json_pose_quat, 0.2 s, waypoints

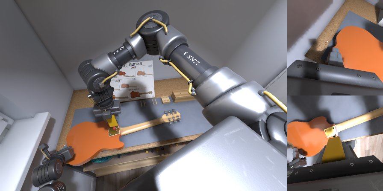R 456 -45 226, -1 0 -100, -33 -95 1, 42. L 506 238 75, 71 -3 -70, -4 -100 0, 0. Base. Camera 117 -39 747, 58 -32 -75, -49 -87 0
{"right": {"position": [0.456, -0.045, 0.226], "rotation": [0.003, 0.986, -0.165, -0.003], "gripper": 0.042}, "left": {"position": [0.506, 0.238, 0.075], "rotation": [0.008, 0.922, -0.020, 0.386], "gripper": 0.000}, "base": [0.000, 0.000, 0.000]}

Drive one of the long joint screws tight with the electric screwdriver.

{"right": {"position": [0.458, -0.045, 0.223], "rotation": [0.003, 0.986, -0.166, 0.003], "gripper": 0.032}, "left": {"position": [0.506, 0.238, 0.072], "rotation": [0.007, 0.924, -0.020, 0.382]}}
